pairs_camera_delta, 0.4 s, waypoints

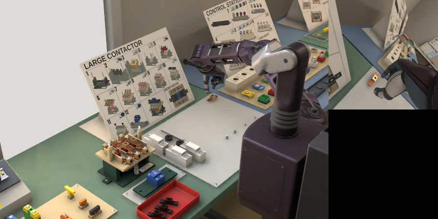R 176 -79 1890, 0 86 51, 60 -41 69, 17, tips 13 19 104, 13 61 106, 5 37 62, -8 34 56, -18 32 50. Base. Camera 979, -1 -85 -52

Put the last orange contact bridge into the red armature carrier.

position x=+8 y=-5 z=+31 rotation rx=+0.6 ry=+4.6 rz=+2.9 grip=+1 thumb thumb_x=+0 thumb_y=+0 thumb_z=+0 index index_x=+0 index_y=+0 index_z=+0 middle middle_x=+0 middle_y=+0 middle_z=-1 little little_x=+0 little_y=+0 little_z=+0 | base forward=+0 left=+0 turn_left=+0.0
